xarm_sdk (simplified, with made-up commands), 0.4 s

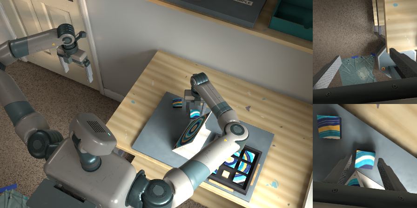R 699 -137 45, 0 0 -100, 41 -91 0, 68. L 481 395 300, 0 0 -100, 0 -100 0, 128. Base. Camera -303 -448 1578, 51 28 -82, 46 -89 -1
right.set_servo_cartesian([699.2, -137.4, 45.3, -179.9, 0.0, 24.1])
right.set_gripper_position(454)
left.set_servo_cartesian([480.7, 395.5, 300.2, 179.9, 0.1, 0.1])
left.set_gripper_position(850)
base.move(0.0, 0.0, 0.0)

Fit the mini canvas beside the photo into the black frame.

right.set_servo_cartesian([698.4, -137.5, 33.1, -180.0, 0.0, 24.1])
right.set_gripper_position(387)
left.set_servo_cartesian([480.7, 395.7, 300.2, 179.9, 0.0, 0.1])
base.move(0.0, 0.1, 0.0)
